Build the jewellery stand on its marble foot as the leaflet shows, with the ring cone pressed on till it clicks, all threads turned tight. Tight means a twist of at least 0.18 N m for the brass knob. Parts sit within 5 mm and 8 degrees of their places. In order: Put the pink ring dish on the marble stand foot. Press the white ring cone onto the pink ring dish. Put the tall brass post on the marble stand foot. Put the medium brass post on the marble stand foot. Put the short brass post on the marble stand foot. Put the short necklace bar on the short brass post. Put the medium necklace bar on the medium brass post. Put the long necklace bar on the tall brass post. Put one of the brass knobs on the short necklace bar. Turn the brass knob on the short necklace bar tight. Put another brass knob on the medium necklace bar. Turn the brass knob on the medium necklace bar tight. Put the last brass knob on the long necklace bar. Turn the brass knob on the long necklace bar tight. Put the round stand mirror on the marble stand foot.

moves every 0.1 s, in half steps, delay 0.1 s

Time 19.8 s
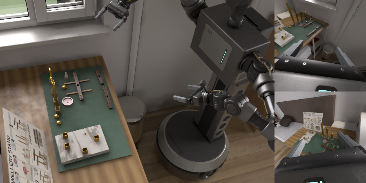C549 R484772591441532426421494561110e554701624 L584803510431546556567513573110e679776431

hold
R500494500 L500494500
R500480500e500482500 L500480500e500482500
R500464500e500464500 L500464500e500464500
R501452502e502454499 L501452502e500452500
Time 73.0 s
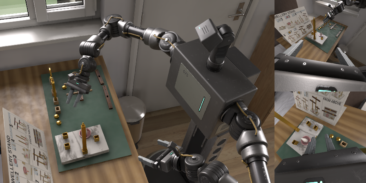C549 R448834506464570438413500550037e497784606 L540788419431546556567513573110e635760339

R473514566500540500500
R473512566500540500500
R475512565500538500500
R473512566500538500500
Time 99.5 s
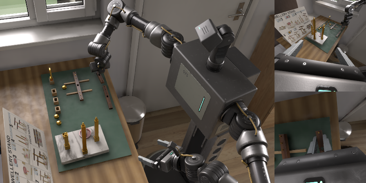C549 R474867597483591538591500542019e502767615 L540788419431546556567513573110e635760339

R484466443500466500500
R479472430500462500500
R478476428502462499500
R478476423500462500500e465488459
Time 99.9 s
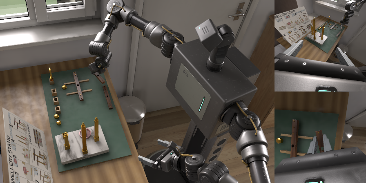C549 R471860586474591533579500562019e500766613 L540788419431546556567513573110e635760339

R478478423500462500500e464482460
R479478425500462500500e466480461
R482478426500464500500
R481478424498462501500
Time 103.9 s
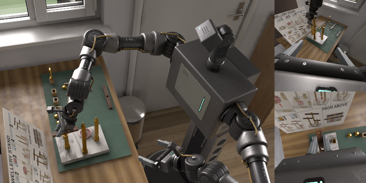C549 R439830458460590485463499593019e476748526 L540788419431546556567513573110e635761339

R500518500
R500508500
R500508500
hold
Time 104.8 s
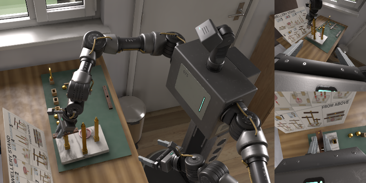C549 R439832458460590485463499593019e476750526 L540788419431546556567513573110e635761339

R505496504482500509500
hold
R500502496498500501500
R495502491e502496495
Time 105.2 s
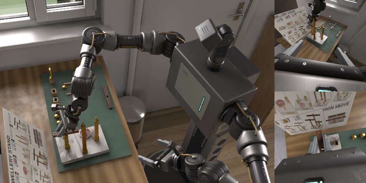C549 R440831459454585475463508593019e474751534 L540788419431546556567513573110e635761339

R494502489e503496492
R495500491e502496486
R499504498507500496500
R500508500511500492500
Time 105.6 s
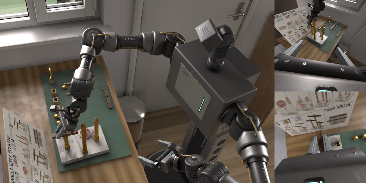C549 R439832457454585475463507593019e474751532 L540788419431546556567513573110e635760339

R501510502515500490500
R502508504516500492500
R503502505
R504500507504500498500
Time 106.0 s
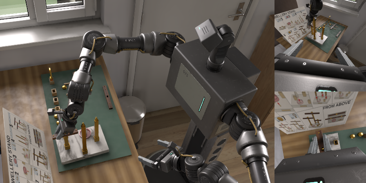C549 R439834458459590484463500593019e476750526 L540788418431546556567513573110e635760339

hold
hold
hold
hold
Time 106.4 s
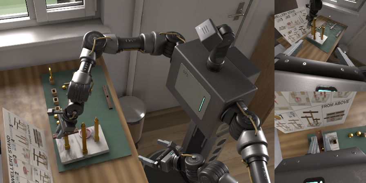C549 R439834459460590485463499593019e476750525 L540788419431546556567513573110e635760339

R502508499
R500516500
R501514502
hold
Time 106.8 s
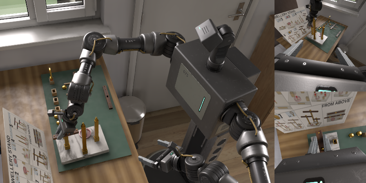C549 R439835458460590485463499593019e476751525 L540788419431546556567513573110e635760339

R500502500
hold
hold
hold
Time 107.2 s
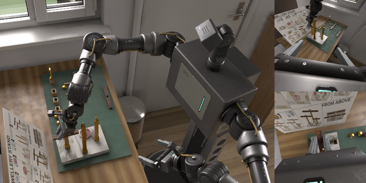C549 R440836458460590485463499593019e476751525 L540788419431546556567513573110e635760339

R498500501500500500514
hold
R500500500
hold
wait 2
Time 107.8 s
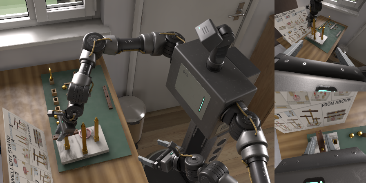C549 R439836458460590485463499593033e476751525 L540788419431546556567513573110e635760339

R503490501
R504478503
R506462503
R510454506500502500500
R520454521498510496500
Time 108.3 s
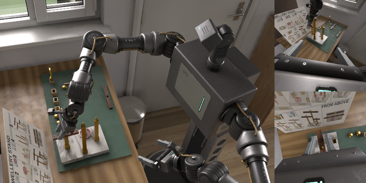C549 R440832459460590485463499593033e476749526 L540788419431546556567513573110e635760339

R532464540495520491500
R538476555492528489500e496476549
R542488568492534489500e499470550
R544498576493536486500e501468554
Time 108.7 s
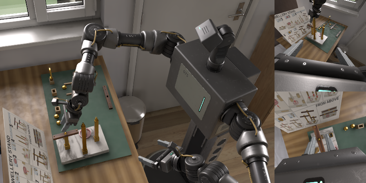C549 R446824466462592487475504597033e475743533 L540788419431546556567513573110e635760339

R546502575493536486500e502470555
R545504574493536486500e501484558
R546508575493536486500e502492560
R545512574494534485500e504486556
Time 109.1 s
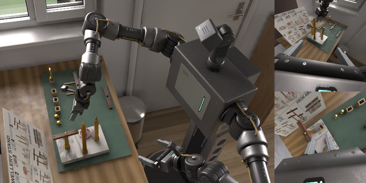C549 R455824481468594490502511599033e475738545 L540788419431546556567513573110e635760339

R545514574494536485500e506486555
R544518572495536487500e504498556
R543524570496536488507
R543528570496536488500
